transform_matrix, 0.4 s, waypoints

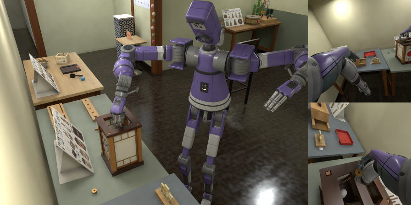R 536 -284 313, -1 0 -100, 99 17 -1, 19, tips 14 30 124, 24 65 126, 6 63 125, -10 42 57. L 288 400 490, 17 -38 -91, -95 20 -26, 96, tips 15 12 123, 21 -106 124, 4 -106 125, -13 -107 122. Base. Camera 1410 439 1095, -74 -44 -51, -50 87 -2
right matrix: -0.168 0.986 -0.010 0.536 0.986 0.168 -0.002 -0.284 0.000 -0.010 -1.000 0.313; gripper: 0.019; thumb: 0.014 0.030 0.124; index: 0.024 0.065 0.126; middle: 0.006 0.063 0.125; ring: -0.010 0.042 0.057
left matrix: -0.278 -0.946 0.168 0.288 -0.902 0.197 -0.383 0.400 0.329 -0.258 -0.908 0.490; gripper: 0.096; thumb: 0.015 0.012 0.123; index: 0.021 -0.106 0.124; middle: 0.004 -0.106 0.125; ring: -0.013 -0.107 0.122
base: 0.000 0.000 0.000

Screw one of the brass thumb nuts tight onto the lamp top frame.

right matrix: 0.593 0.806 -0.008 0.537 0.806 -0.593 -0.002 -0.284 -0.007 -0.006 -1.000 0.313; gripper: 0.004; thumb: 0.016 0.043 0.120; index: 0.022 0.056 0.123; middle: 0.006 0.057 0.122
left matrix: -0.278 -0.946 0.168 0.288 -0.902 0.197 -0.383 0.401 0.329 -0.258 -0.908 0.490
